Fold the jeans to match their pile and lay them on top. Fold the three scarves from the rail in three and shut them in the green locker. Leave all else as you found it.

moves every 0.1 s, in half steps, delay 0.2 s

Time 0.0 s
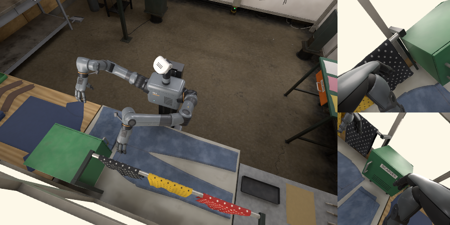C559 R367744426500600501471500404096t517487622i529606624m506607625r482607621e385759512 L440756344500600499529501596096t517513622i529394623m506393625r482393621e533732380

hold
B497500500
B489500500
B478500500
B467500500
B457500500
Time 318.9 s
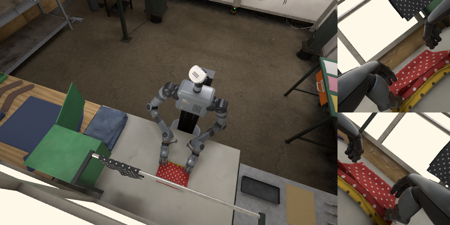C559 R506855343492585448487447416040t517518624i526575624m506576625r485575621e473839467 L553855328476584452537554576040t517481624i526425624m506425625r485424621e636846428

Le555474455
R501502498 L501504498503500499500e558468433
Le555462428
Le549454428
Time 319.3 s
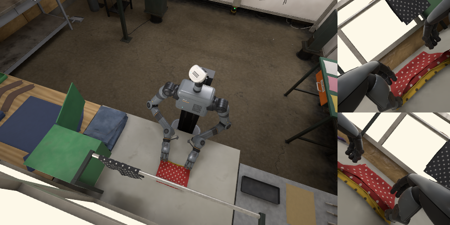C559 R508853349492585448487447416041t517518624i526575624m506576625r485576621e473839472 L554853335476584451537554576041t517482624i526424624m506424625r485424621e646843428

L502498501500500500500e545450428
Le538446430
Le529444430
Le523440432
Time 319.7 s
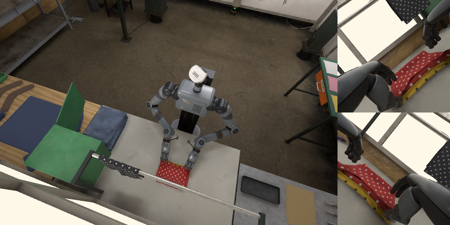C559 R508854349492585448487447416041t517518624i526575624m506576625r485576621e473839472 L555854334477585452537553576041t517482624i526424624m506424625r485424621e656833413

Le517438434
Le510438438
Rt500498500i500502500m500502500r500502500 Lt500502500i500498500m500498500r500498500e506442445
R502490507t500492500i501508500m500507500r499508500 L503488505t500508500i501493500m500492500r499493500e505458466
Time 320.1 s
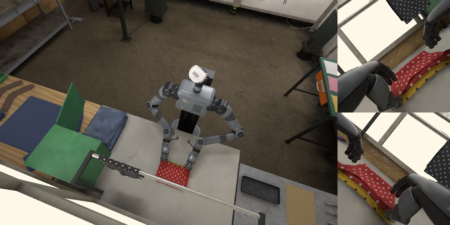C559 R508854349492585448487447416041t517518624i526575624m506576625r485576621e473839472 L555854334477585452537553576041t517482624i526424624m506424625r485424621e662820398

R504474512t500487500i501513500m500513500r499513500 L504474512t500513500i501487500m500487500r499488500e508476488
R503454511t500486500i501514500m500513500r499514500 L504454514t500514500i501487500m500487500r499487500e508480494
R501436509i501509500 L501438509e509474490
R498438506494498500500 L499438504495504503500e512474496
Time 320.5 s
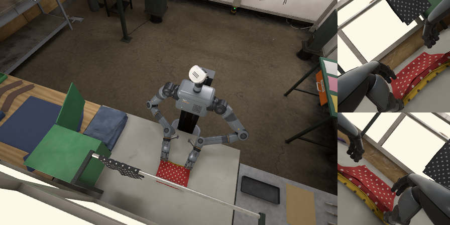C559 R509850350492585448487447416059t517509624i527585625m506585625r484585621e473838473 L555850336477585452537553576059t517491624i527415624m506415625r484415621e664811390

R496448501487496502500 L498446499489508507500e516476503
R489454501481494500500 L494452498485510512500e517480506
R485454501477494501500 L490454499482514515500
R475458500477494501500 L484458497482514515500
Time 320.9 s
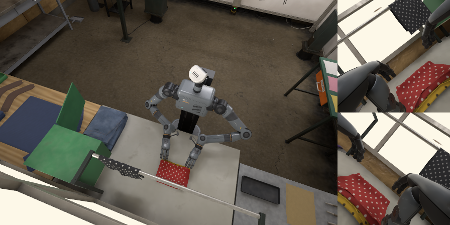C559 R508837351493581442489441420073t517502624i528591625m506591625r483592621e470836472 L555837336472581449538559572072t516498624i528409624m506409625r483409621e666805389

R471458499477494501500 L479460493482514515500
R465460499477494501500 L475460492482516515500
R461462498477492501500e497494528 L471462493482516515500
R458464494477492501500e505500525 L466462493482514517500
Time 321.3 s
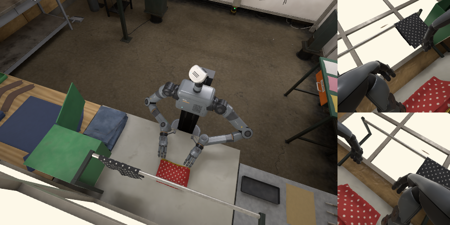C559 R503827350495569428493428431073t517502624i528591625m506591625r483592621e468835478 L550827335457570443537572559073t516498624i528409624m506409625r483409621e668804391

R456466494477494501500e522512522 L465464491482514517500
R454468493477494501500 L466468489484514516500
R452470493477494501500 L464468488482514515500
R452472493477494501500 L461470489482516515500e475518486
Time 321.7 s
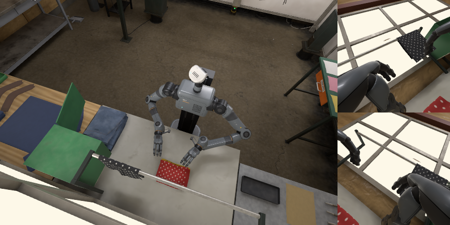C559 R494818349500556417497417444073t517502624i528591625m506591625r483592621e470835484 L543818333443555440534583544073t516498624i528409624m506409625r483409621e666807390

R453476491477494501500 L461474489482516515500e472514482
R455480489477494501500 L464476488482514515500
R458480488477494499500 L464480488484514516500
R460482487477494501500 L464484488482514515500e470488463
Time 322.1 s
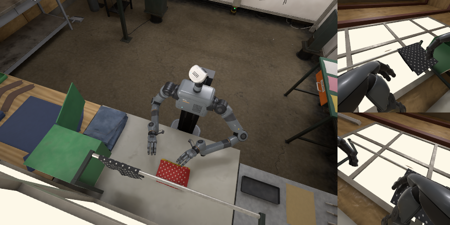C559 R483812347504540408501408460073t517502624i528591625m506591625r483592621e482842483 L534812331431540440528592529073t517498624i528409624m506409625r483409621e661812387

R463486486477494501500 L466486489482514515500
R465488484477500501500 L468488489484504516500
R470490484475508500500 L467490491484494516500
R472490482475512500500 L469492492484490518500
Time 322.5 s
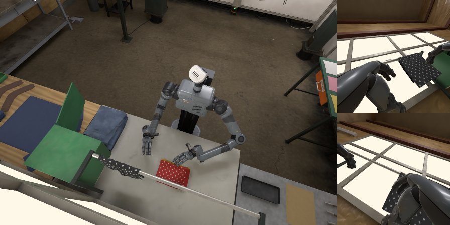C559 R476808344508526404502403475073t517502624i528591625m506591625r483592621e495847474 L527808329422525443520597515073t517498624i528409624m506409625r483409621e654811380

R473490479477512501500e541500446 L468490489483488520500
R472494476477512501500e523496451 L466492487484488518500
R469496473475512500500e514492450 L464494488484488518500
R470496471475512500500e509490448 L466496489484488518500
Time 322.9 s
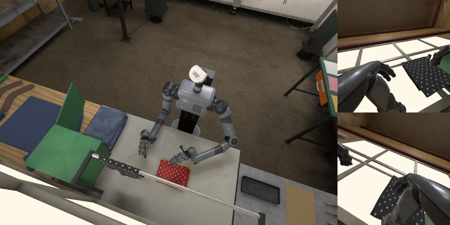C559 R468805339500504400502400496073t517502624i528591625m506591625r483592621e506848462 L519805326424505435504600502073t517498624i528409624m506409625r483409621e642818378

R471496472477512501500e502488450 L466498487484488518500
R477498474479512499500e495488456 L470498488486490516500
R480500477483510501500e488488465 L474500489489492513500
R485500482487506500500e488490473 L480500491491494510500
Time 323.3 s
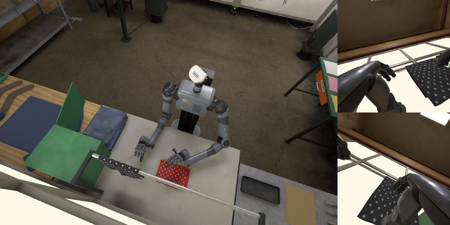C559 R461803333491485402502401515073t517502624i528591625m506591625r483592621e508846451 L511803322431486429491599489073t517498624i528409624m506409625r483409621e628823377

R489500488492504499500e489492482 L487500496494494506500
R494500494496504501500e492496491 L494500498497496503500
L498500499
R502498501500500500500
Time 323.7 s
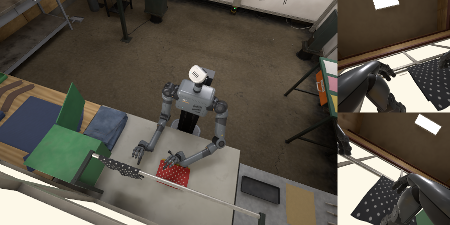C559 R457803330486476404503403524073t517502624i528591625m506591625r483592621e505844444 L508803321435477427485597483073t517498624i528409624m506409625r483409621e618824376

hold
hold
hold
B503500496
B513500483
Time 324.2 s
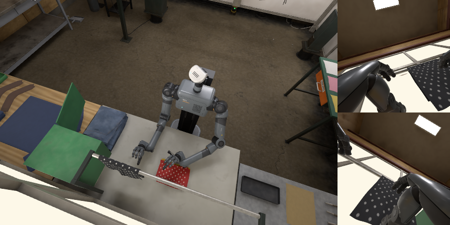C559 R457803330486476404504403524073t517502624i528591625m506591625r483592621e505844444 L507803321435477427485597483073t517498624i528409624m506409625r483409621e617824376

R498502499 B527499464
R491508495 L494504494 B537498449
L488506492 B539498446
L492502499500502500500 B534498456
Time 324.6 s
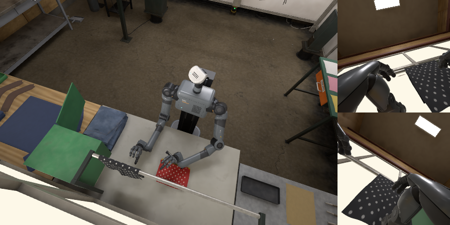C559 R453802331483475405505403524073t517502624i528591625m506591625r483592621e502844442 L503802320433476429484597483073t517498624i528409624m506409625r483409621e610824369

R504494506 B523499472
L510494508
R511492504 L513494504
hold
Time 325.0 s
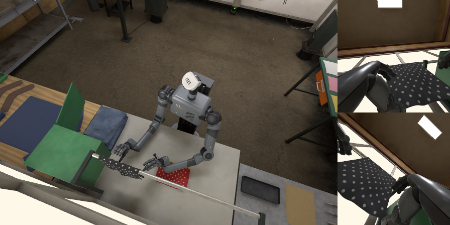C559 R423804335468476408508403522073t517502624i528591625m506591625r483592621e492844439 L470804316422477442482597486073t517498624i528409624m506409625r483409621e590824351

L500498500500498500500
hold
L496502499500500500500
hold
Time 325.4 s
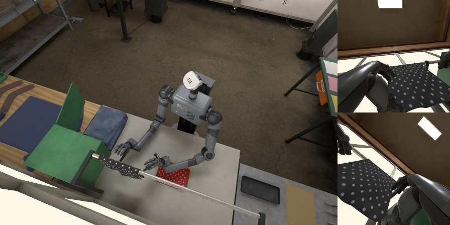C559 R426802334469476408508403523073t517502624i528591625m506591625r483592621e493844438 L473803316423476441481597486073t517498624i528409624m506409625r483409621e591824351

hold
hold
hold
R496500492t500501500i500499500m500499500r500499500 L497502495500496500500t500499500i500501500r500501500
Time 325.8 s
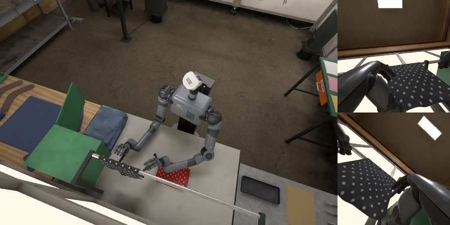C559 R425803334469476408508403523073t517502624i528591625m506591625r483592621e493844438 L473803316423476441481597486073t517498624i528409624m506409625r483409621e590824351

R496500486497500501500e486494491 L495502490497494501500m500501500
R494500479496500501500e476492490 L492502485497490503500
R490500472496500501500e469488486 L490502480497486503500
R489500469495500503500e468484481 L489504477497486503500
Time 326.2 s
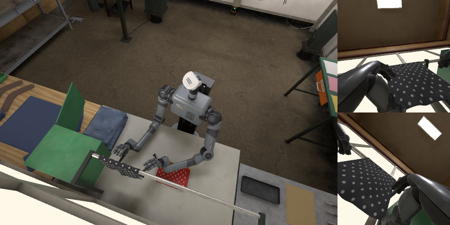C559 R424803333468475408508403524072t517502624i528591625m506591625r483591621e491843437 L472803315425476439481597484072t517498624i528410624m506409625r483409621e589824351

R492500468e469482479 L488504479497486503500
R492500468496500501500e471482480 L490504478497484503500
R491500470496502501500 L490502478497484503500
R491500470497502501500 L489504477495486503500
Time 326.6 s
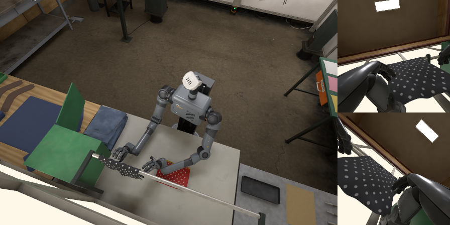C559 R422803326469472409509404527071t517503624i528590625m506590625r483591621e484840433 L470804310432472432481596480071t517497624i528410624m506410625r484409621e582824353

R491500470497500503500 L490504478497486503500
R490500472496500501500 L492502480497486503500
R493500477496500501500 L492502485497488503500
R495500484 L493502489497492501500
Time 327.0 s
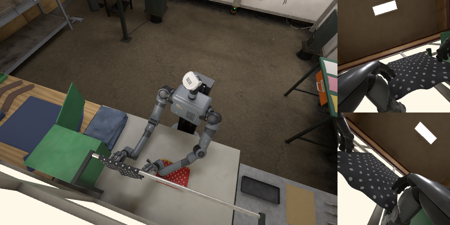C559 R420803320468469411511405530071t517503624i528590625m506590625r483591621e480835426 L468805305440469427481595475071t517497624i528410624m506410625r484409621e574823355

R497500489 L496502492499494502500
hold
R501498498
hold
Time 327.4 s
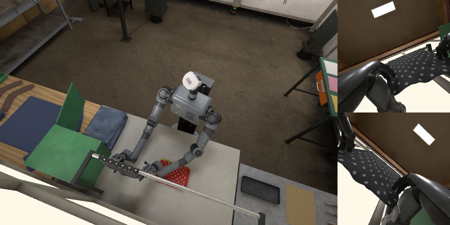C559 R418803316469466411511406532071t517503624i528590625m506590625r483591621e477831421 L467805302447466423481594472071t517497624i528410624m506410625r484409621e568821356

Rt500503500i500497500m500497500r500498500 Lt500498500i500504500m500503500r500502500
Rt500505500i499495500m500495500r500496500 Lt500495500i499506500m500505500r500504500
R501500503t500505500i499494500m500495500 Li499507500m500505500r500504500
Rt500505500i499495500m500495500r500496500 Lt500495500i499506500m500505500r500504500
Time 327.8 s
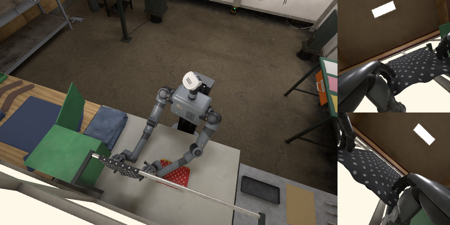C559 R419803315469466411511406532070t517503624i527590625m506590625r483591621e477831421 L467805302447466422480594472070t517497624i527411624m506410625r484410621e568821356

Rt500505500i499495500m500495500r500496500 Lt500496500i499506500m500505500r500505500
R500500500i500495500m500495500r500496500 Lt500496500i499505500m500505500r500505500
Rt500504500i500495500m500495500r500495500 Lt500496500i499505500m500505500r500505500
Rt500504500i500495500m500495500r500495500 Lt500496500i500505500m500505500r500505500
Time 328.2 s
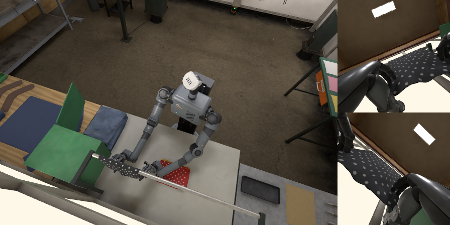C559 R419803316469466411511406532058t517509624i527583625m506583625r484586621e478831421 L467805302447466422480594472057t517492624i527419624m506417625r484415621e568821356

Rt500504500i500495500m500495500r500495500 Lt500496500i500504500m500505500r500505500
Rt500504500i500495500m500495500r500495500 Lt500496500i500504500m500505500r500505500
Rt500504500i500495500m500495500r500495500 Lt500496500i500504500m500505500r500505500
Rt500504500i500495500m500495500r500495500 Lt500496500i500504500m500505500r500505500
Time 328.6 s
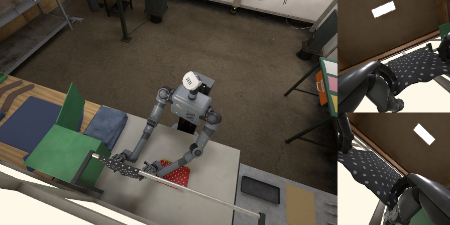C559 R419803316469466411511406532047t517514624i526577625m506577625r484580621e478831421 L467805302447466422480594472047t517487624i526425624m506423625r485421621e568821356

Rt500504500i500495500m500495500r500494500 Lt500495500i500504500m500505500r500505500
Rt500504500i500495500m500495500r501494500 Lt500495500i500504500m500505500r501506500
Rt500504500i500495500m500495500r501494500 Lt500495500i500504500m500505500r501506500
Rt500504500i500495500m500495500r501494500 Lt500495500i500504500m500505500r501506500
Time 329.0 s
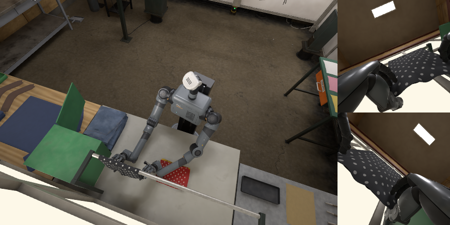C559 R419803316469466411511406532037t517518624i526571625m506571625r485574621e477831421 L467805302447466422481594472037t517483624i526429624m506429625r485427621e568821356

Rt500505500i500495500m500495500r501494500 Lt500495500i500504500m500505500r501506500
Rt500505500i500495500m500494500r501494500 Lt500495500i500504500m500505500r501506500
Rt500505500i500495500m500494500r501494500 Lt500495500i500504500m500505500r501506500
Rt500505500i500495500m500494500r501494500 Lt500495500i500504500m500505500r501506500
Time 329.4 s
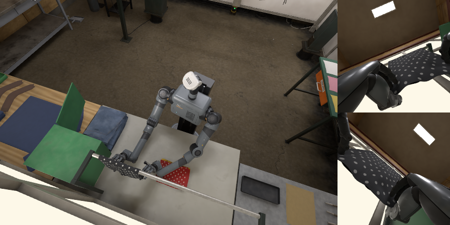C559 R419803316469466411511406532026t517523624i525565625m506565625r486566621e477831421 L467805302447466422481594472026t517477624i525434624m506435625r486434621e568821356

Rt500505500i500495500m500494500r501494499 Lt500495500i500504500m500505500r501506500
Rt500505500i500495500m500494500r501494499 Lt500495500i500504500m500506500r501506499
Rt500505500i499495500m500494500r501494500 Lt500495500i500504500m500506500r501506499
Rt500505500i499494500m500494500 Lt500494500i500504500m500506500r501506500
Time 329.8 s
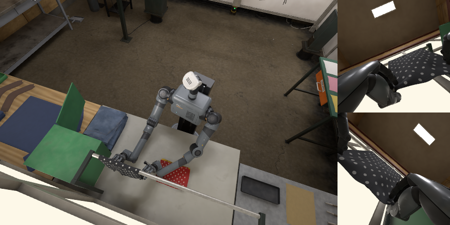C559 R419803316469466411511406532014t517528624i525559625m506558625r486559621e477831421 L467805302447466422480594472015t517471624i525439624m506441625r486442621e568821356

Rt499505500i499494500m500494500r500495500 Lt500494500i500505500m500506500
Rt499505500i499494500m500494500r501494500 Lt500494500i500505500m500506500r500505500
Rt500506500i499494499 Lt500494500i500505500m500505500
Rt500507500m500497499r500496500 Lt500493499i499506499m500504499
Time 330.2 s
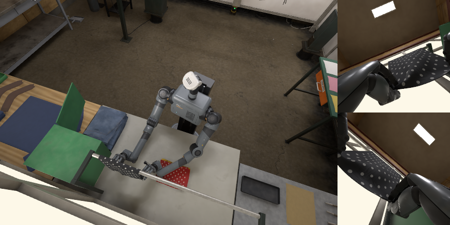C559 R419803316469466411511406532002t517534624i524553625m506551625r487553621e477831421 L467805302447466422480594472004t517465624i524443625m506448625r487449621e568821356

Rt501511497i499493498m500495497 Lt500492499i499506499
Rt503526489i499484493m500490494 Lt500496499i499507499r500501500
Rt505540480i498475488m500486492 Lt502481493i499510496m500507496
Rt507544476i498475486m500485491 Lt504466484i499518491m500512493
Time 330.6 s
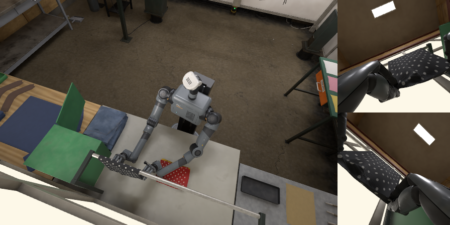C559 R419803316469466411511406532000t517535625i524552625m506550626r487548621e478831421 L467805302447466422480594472000t517463625i524447625m506450626r487452621e568821356

Rt507544476 Lt507455475i498523487m500515491
Ri498477487 L501500503i498523487
R501500503
L501500503
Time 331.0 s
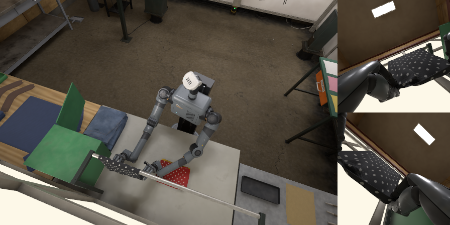C559 R419803316469466411511406532000t515537624i524549624m506550626r487547621e477831421 L467805302447466422480594472000t516461624i524448625m506450626r487453621e568821356

hold
R501500503
L501500503
R499500502
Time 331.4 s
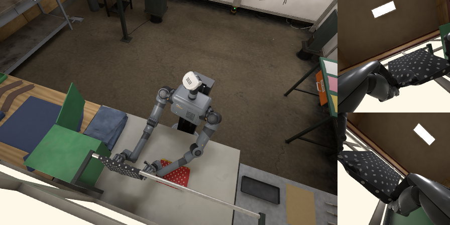C559 R419803316469466411511406532000t515537624i524549624m506550626r487547621e478831422 L467805302447466422480594472000t517461624i524447625m506450626r487453621e568821356

R499498502
R501498503 L501500503
R501500503
R501500503 L501498503
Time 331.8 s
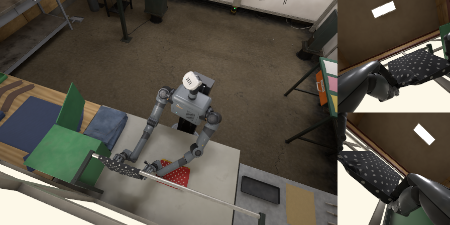C559 R419803316469466411511406532000t515537624i524549624m506550626r487547621e478831422 L467805303447466422480594472000t517461624i524447625m506450626r487453621e569821356

R501500503
R501500503 L499500502
R499500502
R499500502 L501500504
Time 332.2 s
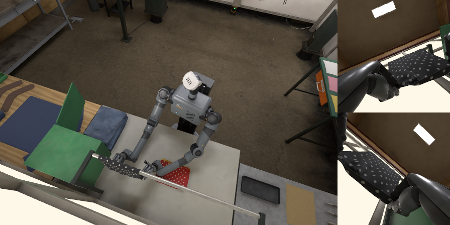C559 R419803317469466411511406532000t515537624i524549624m506550626r487547621e478832422 L467805303447466422480594472000t517461624i524447625m506450626r487453621e569822356

R501500503
R501500503 L501500503
R501500503
hold
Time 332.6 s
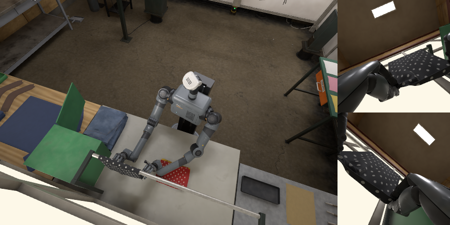C559 R419803317469466411511406532000t515537624i524549624m506550626r487547621e478832423 L467805304447466422481594472000t517461624i524447625m506450626r487453621e569822356

hold
R500498500
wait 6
R502500501
hold
hold
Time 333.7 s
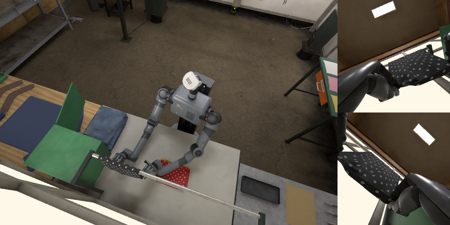C559 R419803317469466411511406532000t515537624i524549624m506550626r487547621e478833423 L467805304447466422480594472000t517461624i524447625m506450626r487453621e570822356

hold
R502496501 L501498503
R503486509503498499500 L505484510503502497500
R506472521507496498500 L509468518506506494500
R512454535511492497500e500532559 L515446526509510492500
R515440545514490496500e486530575 L518432535511512491500
